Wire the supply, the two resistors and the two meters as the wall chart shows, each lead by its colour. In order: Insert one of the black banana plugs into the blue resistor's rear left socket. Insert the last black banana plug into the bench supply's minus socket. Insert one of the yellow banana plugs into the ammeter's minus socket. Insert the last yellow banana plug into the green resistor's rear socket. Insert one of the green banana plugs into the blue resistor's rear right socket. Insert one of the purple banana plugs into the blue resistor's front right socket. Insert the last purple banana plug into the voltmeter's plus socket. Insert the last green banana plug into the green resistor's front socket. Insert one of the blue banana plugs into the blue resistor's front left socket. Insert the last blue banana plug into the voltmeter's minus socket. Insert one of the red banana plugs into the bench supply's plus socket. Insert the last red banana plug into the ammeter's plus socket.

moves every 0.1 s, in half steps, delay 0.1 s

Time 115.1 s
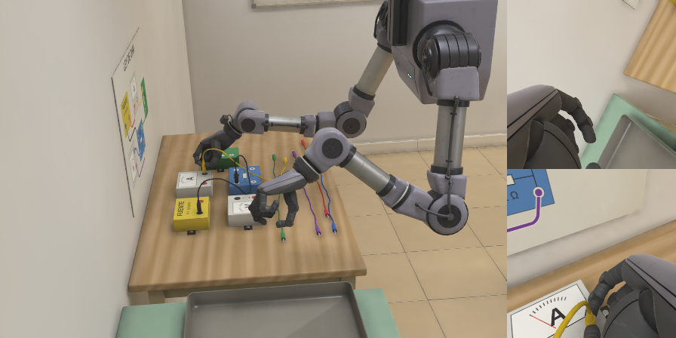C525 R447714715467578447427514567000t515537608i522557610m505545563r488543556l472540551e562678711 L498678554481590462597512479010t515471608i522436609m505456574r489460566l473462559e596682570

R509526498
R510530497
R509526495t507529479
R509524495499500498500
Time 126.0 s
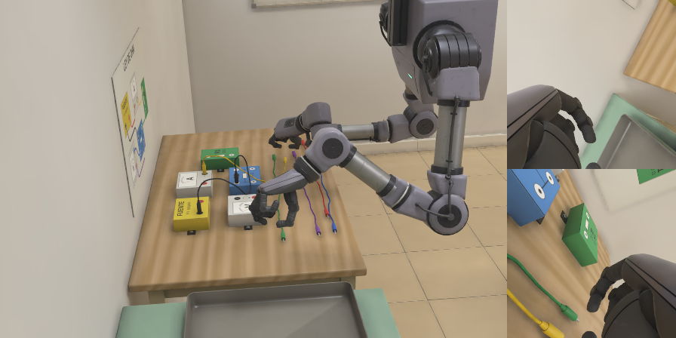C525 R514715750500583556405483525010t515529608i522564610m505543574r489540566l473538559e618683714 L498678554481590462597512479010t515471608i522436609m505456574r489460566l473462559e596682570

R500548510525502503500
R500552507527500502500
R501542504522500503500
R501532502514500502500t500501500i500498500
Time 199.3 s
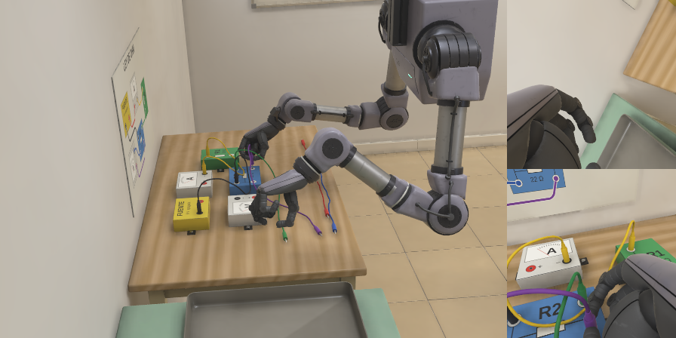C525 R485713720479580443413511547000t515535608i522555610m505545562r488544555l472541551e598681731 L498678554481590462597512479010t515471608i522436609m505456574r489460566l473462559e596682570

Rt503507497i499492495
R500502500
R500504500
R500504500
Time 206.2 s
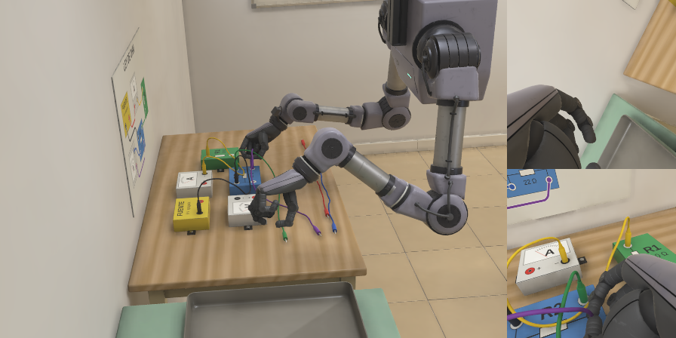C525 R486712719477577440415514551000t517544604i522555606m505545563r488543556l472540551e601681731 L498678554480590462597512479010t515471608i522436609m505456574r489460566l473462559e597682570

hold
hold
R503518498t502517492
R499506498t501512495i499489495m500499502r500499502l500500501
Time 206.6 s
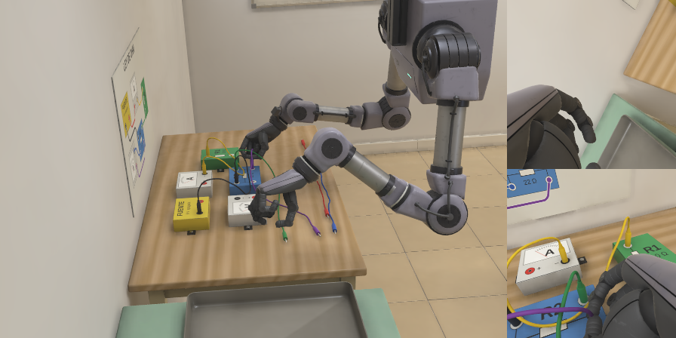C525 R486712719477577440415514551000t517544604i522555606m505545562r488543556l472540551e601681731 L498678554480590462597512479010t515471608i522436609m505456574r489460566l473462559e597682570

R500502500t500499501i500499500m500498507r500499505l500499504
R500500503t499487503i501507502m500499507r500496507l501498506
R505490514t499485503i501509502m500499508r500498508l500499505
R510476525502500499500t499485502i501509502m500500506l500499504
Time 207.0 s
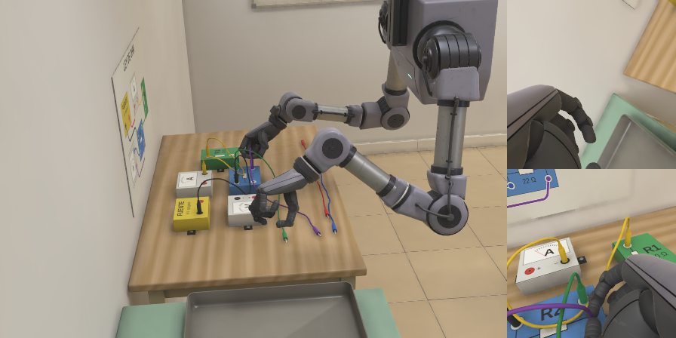C525 R486712719478577440415515551000t517540606i522557608m505543568r489541561l473539555e599681732 L498678554481590462597512479010t515471608i522436609m505456574r489460566l473462559e596682569

R510460530511494501500t499494501i500504501l500499503
R508450527524488504500t500499500
R505448519534484504500
R505444514542482505500t500501500
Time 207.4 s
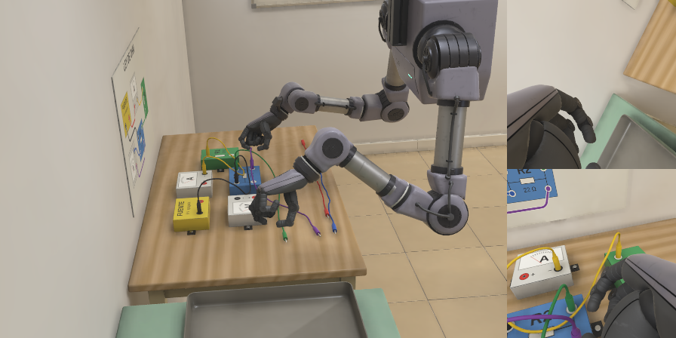C525 R488705725479582446413510549012t515527609i523565610m505543574r489540566l473537559e601678740 L498678554481590462597512479010t515471608i522436609m505456574r489460566l473462559e596682569

R503444508545480506500i500499500
R502442503546478505500
R501444502544480504500
R503444500544480504500
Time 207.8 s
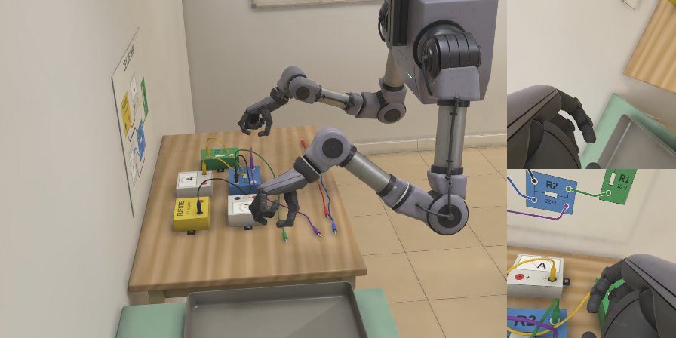C525 R489693728482594472407493536010t516528609i522564610m505543574r489540566l473537559e597679738 L498678554481590462597512479010t515471608i522436609m505456574r489460566l473462559e596682569

R504448499544480504500
R503450500539482505500
R503460500531486504500
R501468502521490501500
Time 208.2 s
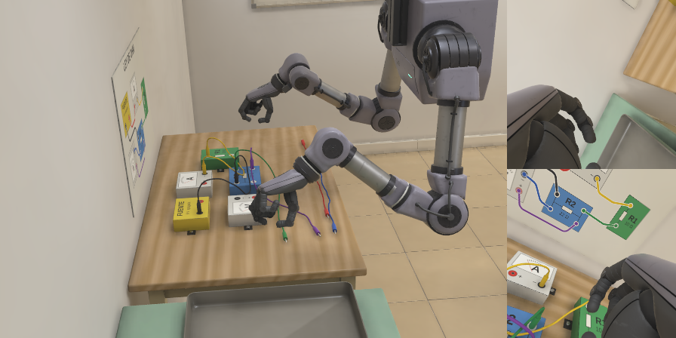C525 R489681729480598499404481518010t516528609i522564610m505543574r489540566l473537559e591682728 L498678554481590462597512479010t515471608i522436609m505456574r489460566l473462559e596682570

R500482500
R500494500503498500500
hold
hold
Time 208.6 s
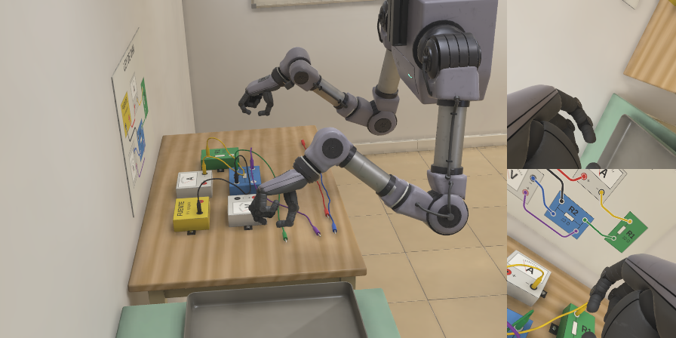C525 R489677730479597508403478512010t516528609i522564610m505543574r489540566l473537559e588683725 L498678554481590462597512479010t515471608i522436609m505456574r489460566l473462559e596682570

B499500499
B495499490
R500502500 B487498474
B478497456
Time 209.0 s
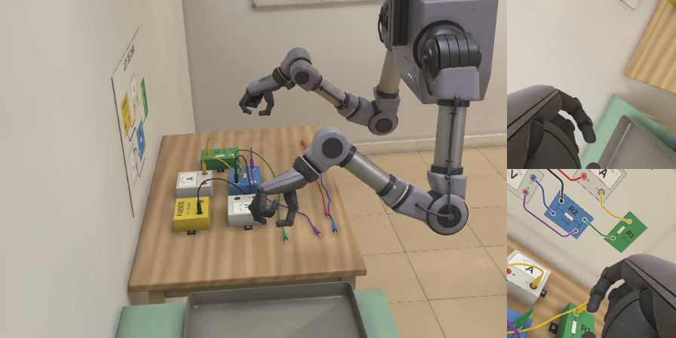C525 R491677731479597508403478513010t516528609i522564610m505543574r489540566l473537559e590683725 L498678555480590462597512478010t515471608i522436609m505456574r489460566l473462559e596682570

B472497444
B468497437
B469497438
B473497445
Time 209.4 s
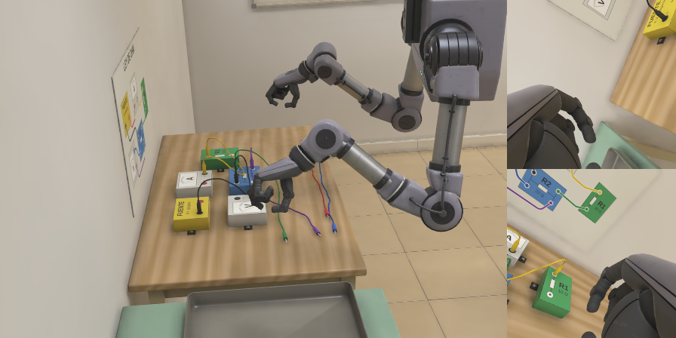C525 R516677750481597511406478527010t516528609i522564610m505543574r489540566l473537560e613683729 L496678575475590465593512464010t515471608i522436609m505456574r489460566l473462559e595682574

B479498458
B489499478
B494499489
B492496483
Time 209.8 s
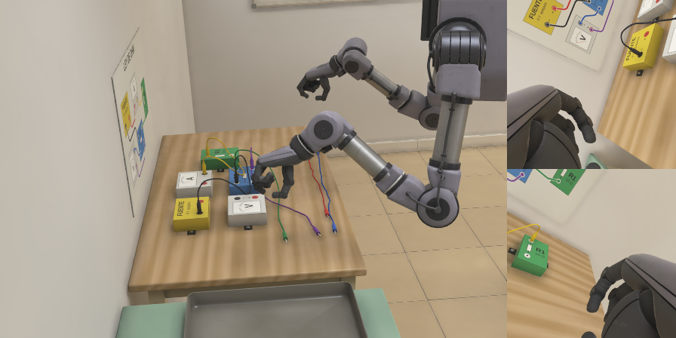C525 R539677762482597514410478539010t516528609i522564610m505543574r489540566l473537559e632683729 L497678591471590469587512453010t515471608i522436609m505456574r489460566l473462559e595682578

B484493466
B476490449
B471488440
B470487438
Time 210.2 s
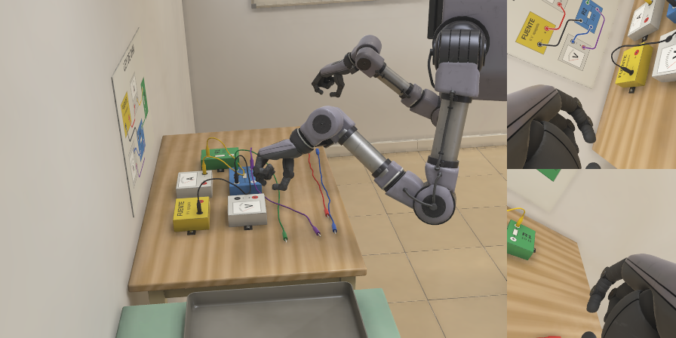C525 R555677771484597515414478547010t516528609i522564610m505543574r489540566l473537560e646683729 L498678604468590472583512445010t515471608i522436609m505456574r489460566l473462559e595682582

B471488442
B477491454
B485494470
B494497486
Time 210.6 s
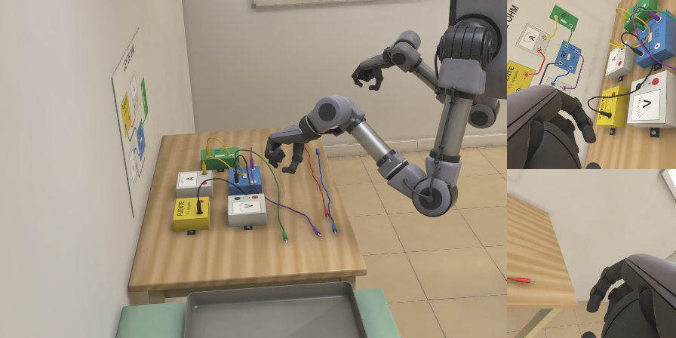C525 R590677783486597518423478560010t516528609i522564610m505543574r489540566l473537560e671683727 L506678628464590477572512432010t515471608i522436609m505456574r489460566l473462559e597682591

B495496486
B490491472
B482484453
B476481442
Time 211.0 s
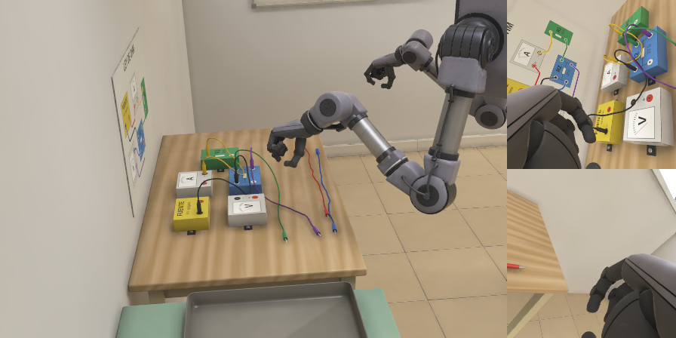C525 R601677786487597518427478565010t516528609i522564610m505543574r489540566l473537560e680683726 L507678637462590479568512428010t515471608i522436609m505456574r489460566l473462559e598682594

B474480437
B476481441
B480484450
B486488465
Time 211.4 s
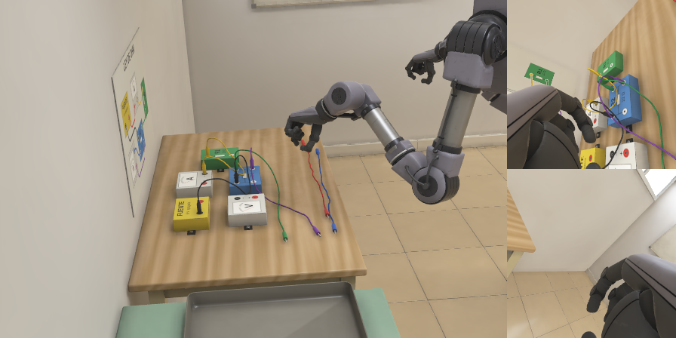C525 R639677795491597520440478577010t516528609i522564610m505543574r489540566l473537560e706683721 L521678664459590486554512417010t515471608i522436609m505456574r489460566l473462559e602682606

B494495484
hold
hold
hold
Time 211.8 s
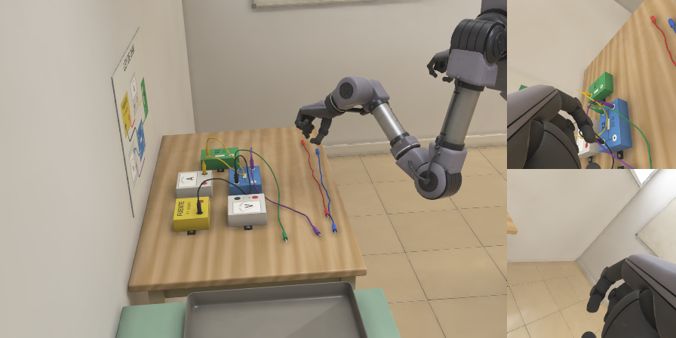C525 R653677796492597521445478580010t516528609i522564610m505543574r489540566l473537560e715683718 L527678673458590489549512413010t515471608i522436609m505456574r489460566l473462559e604682610

hold
hold
hold
L501510489500492500500
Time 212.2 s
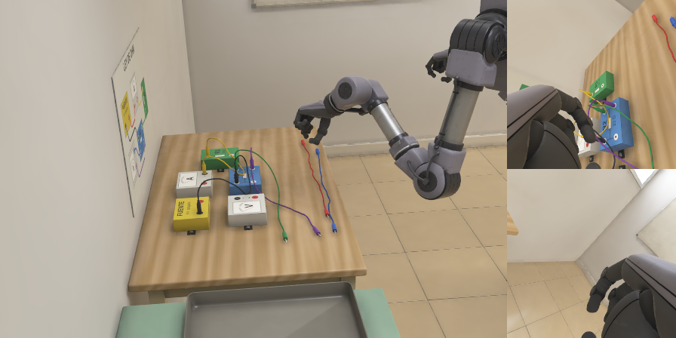C525 R653677796492597521445478580010t516528609i522564610m505543574r489540566l473537560e714683718 L527678673458590489549512414010t515471608i522436609m505456574r489460566l473462559e603682610

L502522476498480501500
L503534465497468502500
L501540459497458502500
L501542456495452504500
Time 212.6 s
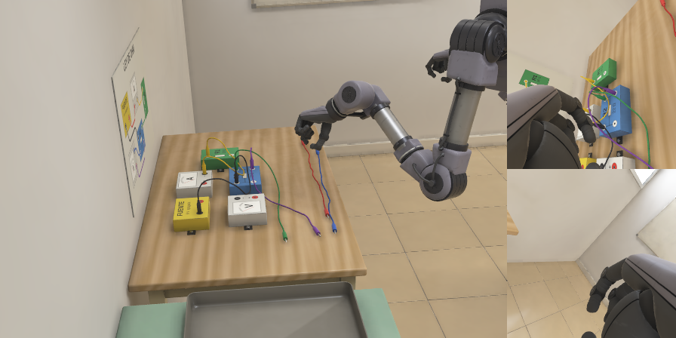C525 R653677796492597521445478580010t516528609i522564610m505543574r489540566l473537560e714683718 L527682668460590483560512421010t515471608i522436609m505456574r489460566l473462559e609683610

L500542454495450504500
L501544456495450504500
L501542456495450504500
L503542455495448504500
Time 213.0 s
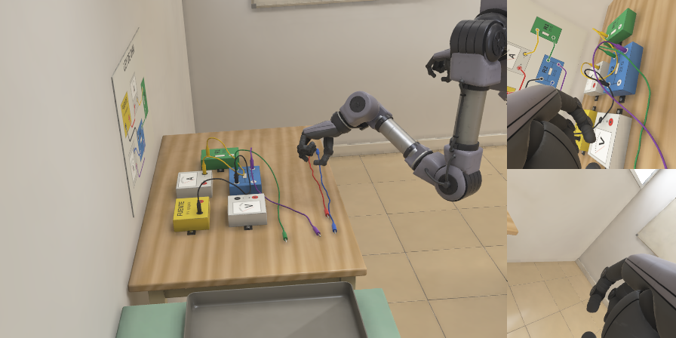C525 R653677796492597521445478580010t516528609i522564610m505543574r489540566l473537560e714683718 L527691658467589467583511446010t515471608i522436609m505456574r489460566l473462559e618685613

L501542456495450504500
L500544454494450505500
L500542454495450504500
L501542456495450504500
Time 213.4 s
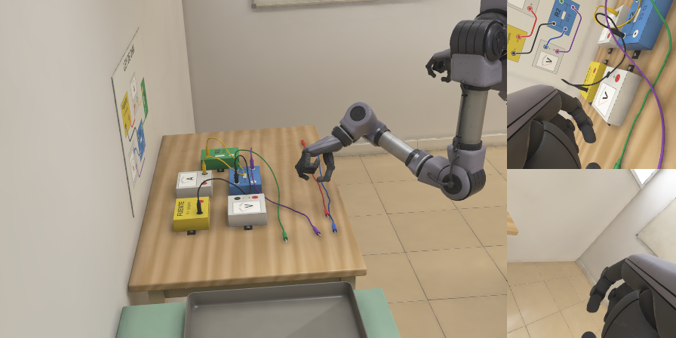C525 R653677796492597521445478580010t516528609i522564610m505543574r489540566l473537560e714683718 L528700648479586454597513480010t515471608i522436609m505456574r489460566l473462559e620685615

L500542454495450504500
L500540457495452504500
L501538459496456501500
L500532467496466501500
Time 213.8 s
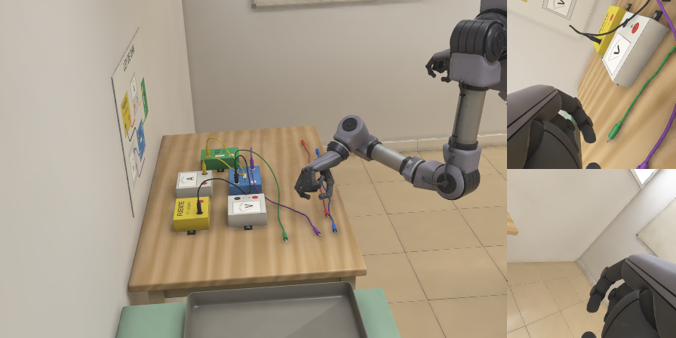C525 R653677796492597521445478580010t516528609i522564610m505543574r489540566l473537560e715683718 L529709638495585447598515516010t515471608i522436609m505456574r489460566l473462559e617685616

L500522477498478501500
L502512486
L501504494500498500500
hold
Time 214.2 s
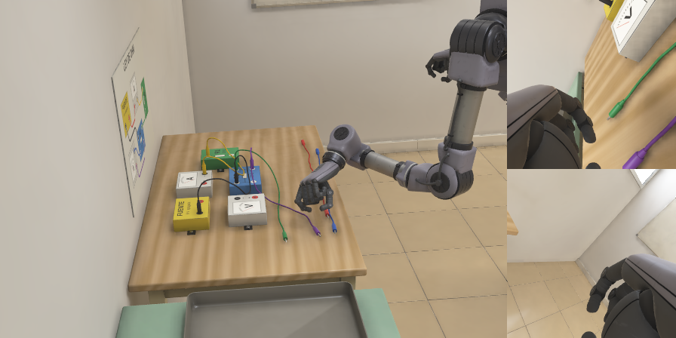C525 R653677796492597521445478580010t516528609i522564610m505543574r489540566l473537560e715683718 L530714633504584446593516533010t515471608i522436609m505456574r489460566l473462559e613685615

hold
L498510501493496500500
L499524498486492498500
L500536500479488499500
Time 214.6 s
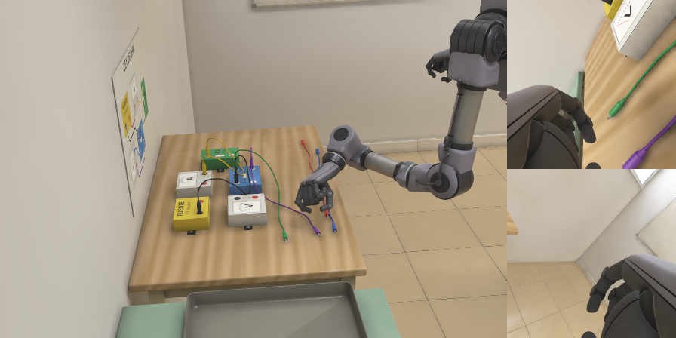C525 R653677796492597521445478580010t516528609i522564610m505543574r489540566l473537560e714683718 L530715632505583444593517534010t515471608i522436609m505456574r489460566l473462559e613685616

L500540500476486498500
L500540500477486500500
L497534500480488500500
L500526500487492500500
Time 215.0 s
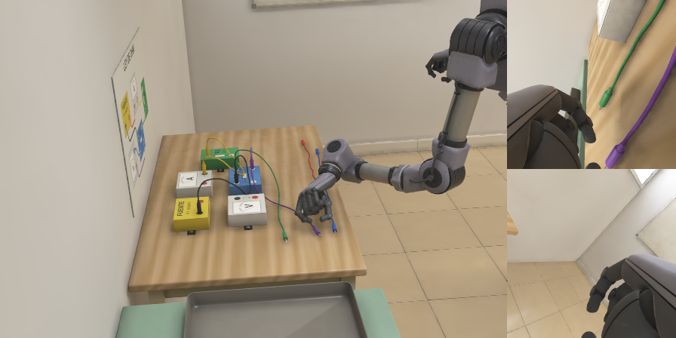C525 R653677796492597521445478580010t516528609i522564610m505543574r489540566l473537560e714683718 L530723632512573432589522539010t515471608i522436609m505456574r489460566l473462559e610684624

L501522502493496498500i500501500
L500518500497498500500t501496500i500505500
L500516500
L500510500t500496500i499505500
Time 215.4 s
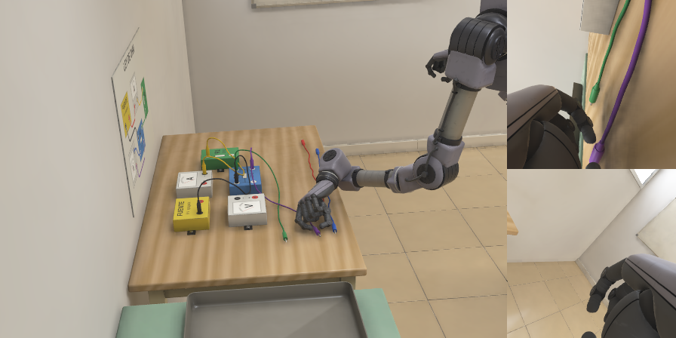C525 R653677796492597521445478580010t516528609i522564610m505543574r489540566l473537560e714683718 L530727632515568428588524541008t515471608i522437609m505456574r489460566l473462559e607684628

L500506500i500505500
Li499505500
Lt502497500i500505500
Lt501496500i499505500
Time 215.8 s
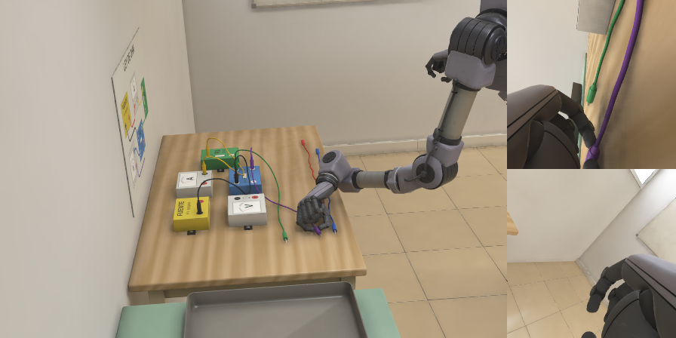C525 R653677796492597521445478580010t516528609i522564610m505543574r489540566l473537560e715683718 L530728632515568428588525541002t514467608i522443609m505456574r489460566l473462559e607683628

Lt501499499i500502499
Lt502496498i500504497m500500498r500500498l500500498
Lt502493496i500507495m500500497r500500497
L503502500502500499500t502492496i499509495m500500497r500500497l500500497
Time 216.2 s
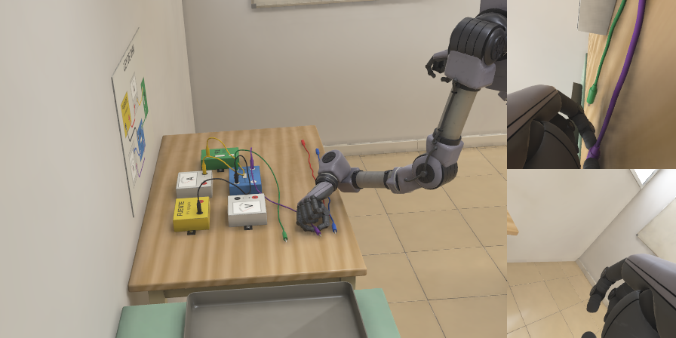C525 R653677796492597521445478580010t516528609i522564610m505543574r489540566l473537560e714683718 L529728632515568428587525542001t515466608i522444609m505456573r489460565l473462559e607683628

L503484500504500499500t502487494i499513492m500500497r500500497
L501464502510500503500t503486493i499514491m500500497r500500497l500500498
L492450503522498509500t502489496i499511494m500500497r500500497l500500498
L483446508534498512500t502491497i499510495m500500497r500499497l500500498
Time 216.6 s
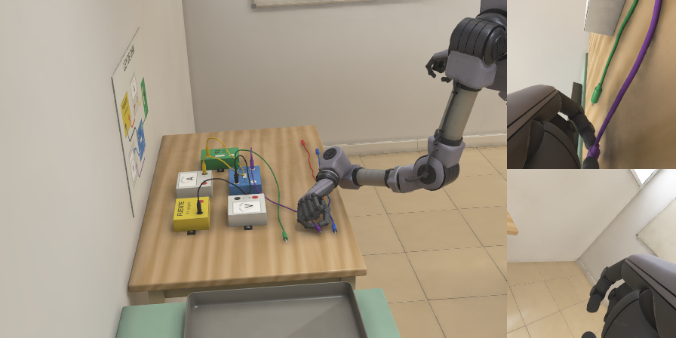C525 R653677796492597521445478580010t516528609i522564610m505543574r489540566l473537560e715683718 L530725632514571431587524542000t515465607i522445609m505456569r489460561l473462556e608684627

L467450520542498515500t502489496i499511494m500500497r500499497l500499498
L456458531546496517500t502490496i499510494m500500497r500499497l500499498
L448464537549496518500t501493497i499507496m500500497r500499498l500499498
L447468536549496518500l500499498
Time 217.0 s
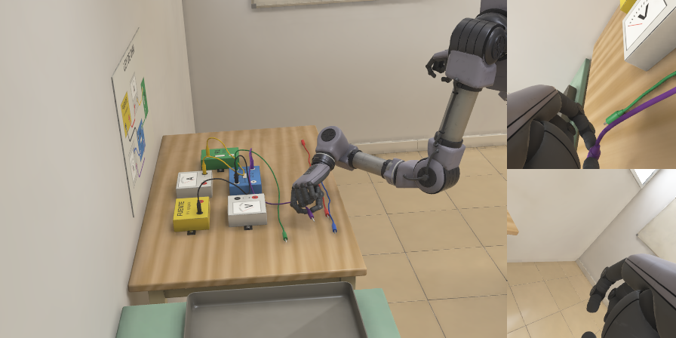C525 R653677796492597521445478580010t516528609i522564610m505543574r489540566l473537560e715683718 L524716637507589454584520551000t515465608i522445610m505456565r488459557l473461553e605683621

L447470536547496519500m500499498r500499499
L445468537550496519500i499508495r500499499l500499499
L445470537549496518500
L447470536547498519500t502492496i499509494
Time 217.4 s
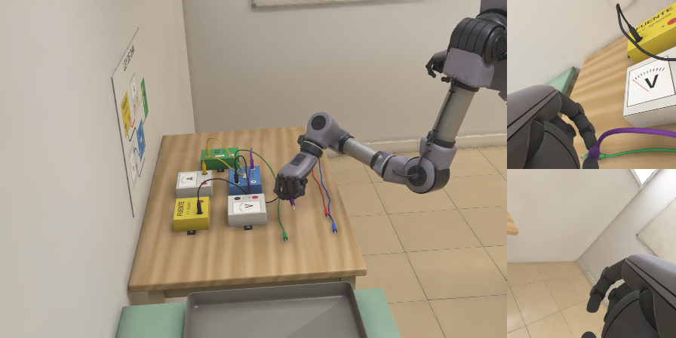C525 R653677796492597521445478580010t516528609i522564610m505543574r489540566l473537560e715683718 L511709646495599489580511559000t514465608i522445610m505455563r488457556l472460551e598681617

L448470537547498519500t502490495i499510493
L450472536549496518500t503488494i499512492
L447472536549496518500t503487493i499513491
L447476536549498518500t504485493i499515490
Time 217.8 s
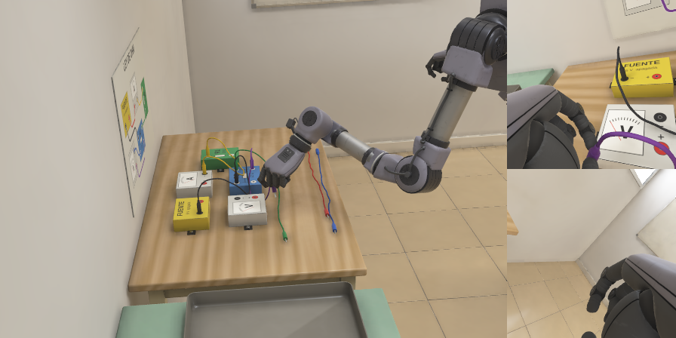C525 R653677796492597521445478580010t516528609i522564610m505543574r489540566l473537560e715683718 L500703655481595523578500563000t514465608i522445610m505455562r488457555l472460551e591678611

L457500533547498519500t504484492i499515489
L472526526543496517500
L489540516535498513500
L498540507525498509500
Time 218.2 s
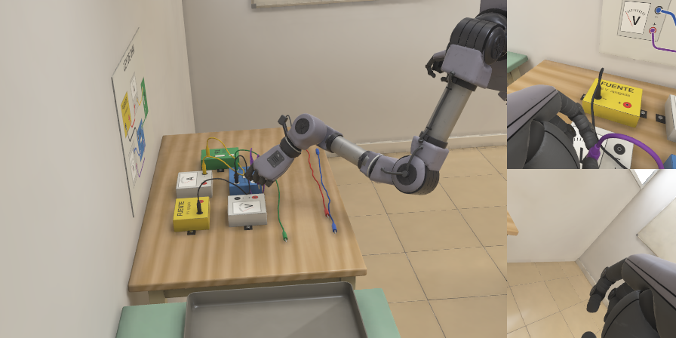C525 R653677796492597521445478580010t516528609i522564610m505543574r489540566l473537560e714683718 L490702664469579553577488562000t514465608i522445610m505455562r488457555l472460551e590677606

L500526500512498506500
Lt503487493i499514490
Lt502492496i499509494
Lt502494497i499507495
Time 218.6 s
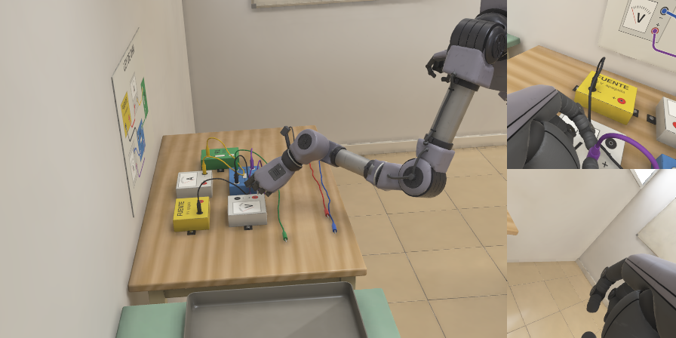C525 R653677796492597521445478580010t516528609i522564610m505543574r489540566l473537560e714683718 L490707665465571561577485562000t514465608i522445610m505455562r488457555l472460551e593677604

L500502503
L494504515502500499500
L486506528502500496500
L486514528
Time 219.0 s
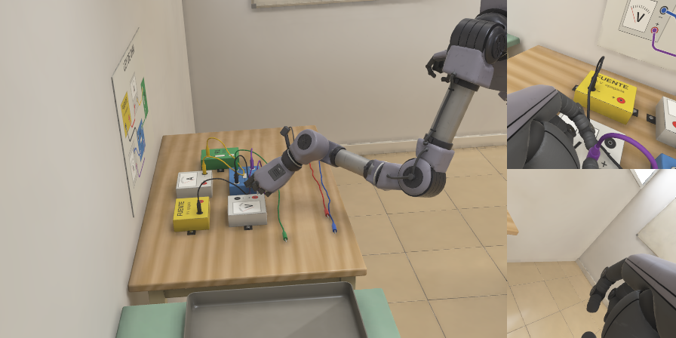C525 R653677796492597521445478580010t516528609i522564610m505543574r489540566l473537560e714683718 L489707666466571562577484561000t514465608i522445610m505455562r488457555l472460551e592678605

L491520517
L499520506
L500510500
L499506498
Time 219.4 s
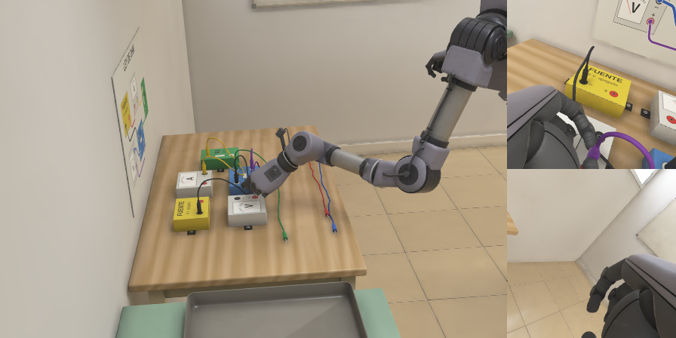C525 R653677796492597521445478580010t516528609i522564610m505543574r489540566l473537560e714683718 L487711670467571562577483561000t514466608i522445609m505455562r488457555l472460551e591678611

L499504498
L500504500
hold
hold
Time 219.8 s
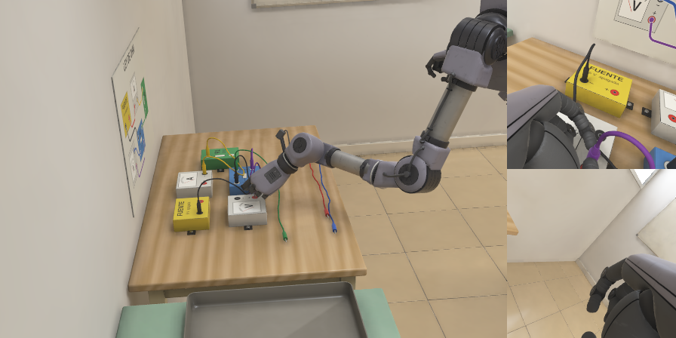C525 R653677796492597521445478580010t516528609i522564610m505543574r489540566l473537560e714683718 L487712670467571562577483561000t514466608i522445609m505455562r488457555l472460551e591678611

L501500502
hold
L502502499
L499504498
L499506498
